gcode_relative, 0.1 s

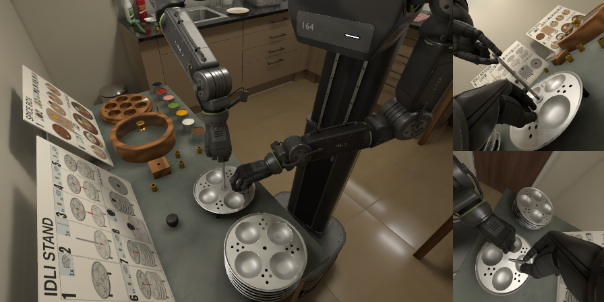R 416 -81 168, -21 -32 -92, 50 77 -38, 0, tips 11 32 105, 14 49 106, 5 37 55, -8 35 49, -18 34 45. L 390 -47 45, 38 -21 -90, -79 44 -43, 1, tips 13 -33 104, 20 -46 105, 5 -47 106, -8 -34 56, -18 -33 50. Base. Camera 746 297 632, -50 -55 -67, -72 69 -2

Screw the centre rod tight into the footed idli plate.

T1 G91 G1 X0.6 Y0.2 Z0.1 A0.1 B0.1 C-12.1 S0.0
T2 G91 G1 X0.0 Y0.0 Z0.0 A0.0 B0.0 C0.0 S19.7
